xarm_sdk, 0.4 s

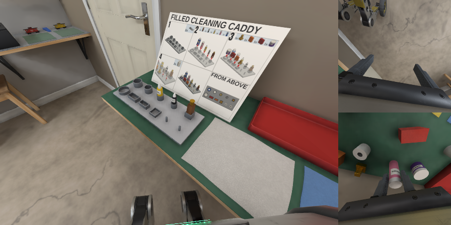R 61 -716 60, 30 -6 -95, 20 98 0, 34. L 272 419 135, 0 0 -100, 0 100 0, 110. Base. Head -5 48. Camera 119 -7 342, 67 -6 -74, -9 -100 0
right.set_servo_cartesian([60.7, -715.9, 59.9, -179.9, 17.8, 168.6])
right.set_gripper_position(261)
left.set_servo_cartesian([272.4, 418.7, 135.4, -180.0, 0.0, 180.0])
left.set_gripper_position(850)
base.move(0.0, 0.0, 0.0)
head.move(-4.9, 48.0)

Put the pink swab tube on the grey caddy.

right.set_servo_cartesian([60.8, -716.1, 60.0, -180.0, 17.8, 168.5])
right.set_gripper_position(196)
